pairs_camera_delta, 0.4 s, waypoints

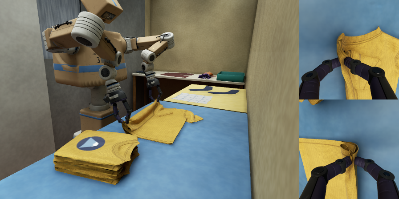R -107 100 822, 35 94 5, -82 28 50, 1, tips 0 -2 144, 0 16 145. L 57 5 1198, 30 95 8, 84 -23 -49, 0, tips 0 -2 144, 0 -18 144. Base. Camera 1169, 2 -97 -26

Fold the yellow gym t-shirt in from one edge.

R: position x=-27 y=+19 z=+20 rotation rx=+1.0 ry=-0.4 rz=+1.6 grip=-1 thumb thumb_x=+0 thumb_y=+26 thumb_z=-19 index index_x=+0 index_y=-40 index_z=-25 | L: position x=-29 y=+19 z=+21 rotation rx=+2.0 ry=-0.8 rz=+3.2 thumb thumb_x=+0 thumb_y=-24 thumb_z=-18 index index_x=+0 index_y=+37 index_z=-22 | base forward=+0 left=+0 turn_left=+0.0
